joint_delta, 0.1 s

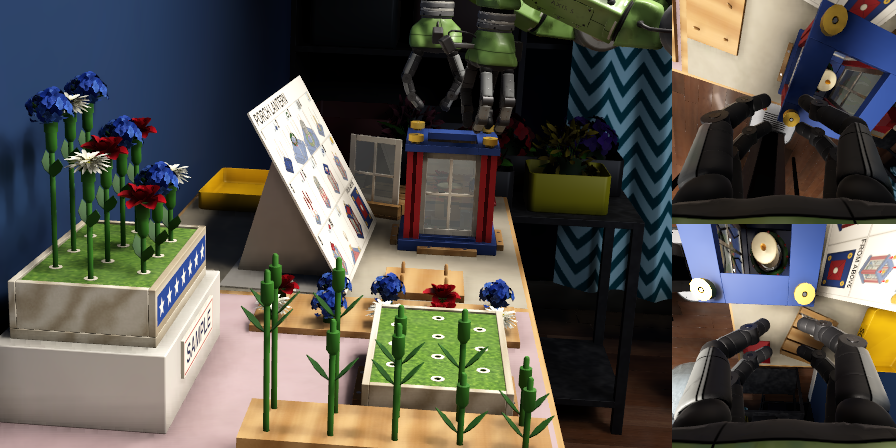R joints -9 32 22 63 115 156 119, 612 -106 225, 0 4 -100, 100 6 0, 30, tips 18 -23 147, 18 23 147, -18 23 147, -18 -23 146. L joints -15 -7 77 41 125 139 -111, 528 82 224, 6 1 -100, 31 -95 0, 30, tips 18 23 147, 18 -23 146, -18 -23 146, -18 23 146. Torso joints 842. Base. Camera 620 1903 537, 8 -96 -26, -100 -9 3

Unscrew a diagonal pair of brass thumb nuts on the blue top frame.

R464585393504571426691499t500501499i500500500m500500500r500500500 L488509498489510485456500t500500500i500500500m500500500r500500500 B500500500
